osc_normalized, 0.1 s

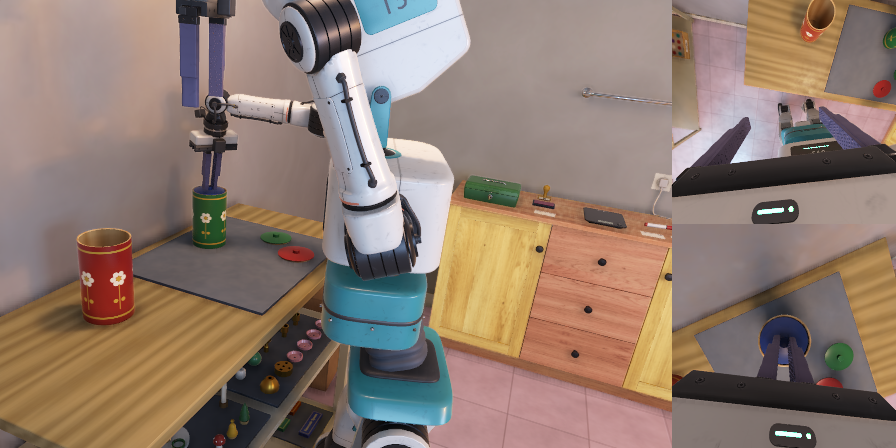R 533 -541 198, 12 -12 -99, -76 -65 -1, 16. L 360 97 554, 0 0 -100, 0 -100 0, 128. Base. Camera 98 969 676, 3 -94 -35, -99 -6 9

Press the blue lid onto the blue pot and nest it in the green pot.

[0.003, -0.004, -0.023, 0.000, 0.000, 0.000, 0.60, 0.000, 0.000, 0.000, 0.000, 0.000, 0.000, -1.00, 0.000, 0.000, 0.000]
